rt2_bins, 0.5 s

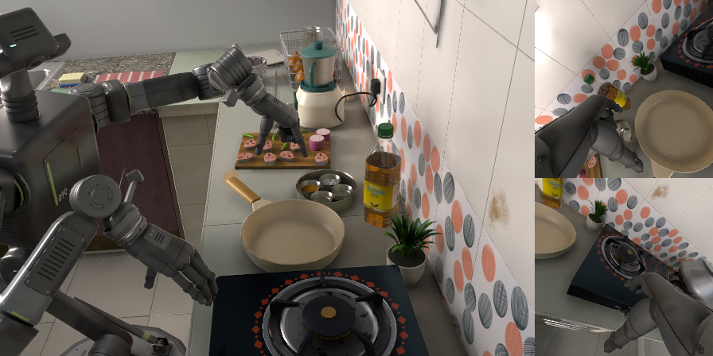R 434 -246 984, 0 0 -100, 100 0 0, 96, tips 15 -12 123, 21 106 124, 4 106 125, -13 107 122, -28 104 102. L 547 161 1029, 0 0 -100, -100 -2 0, 66, tips 15 10 124, 15 -99 126, 6 -44 75, -10 -40 66, -22 -39 60. Base. Camera 763 -860 1631, -21 81 -54, 98 20 -7

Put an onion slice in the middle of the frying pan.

0 128 129 128 128 128 128 0 128 128 128 128 128 128 128 128 128 128 128 128 128 128 128 134 211 98 127 128 141 140 128 118 127 128 135 128 128 128 128 128 128 128 128 128 128 128 128 128
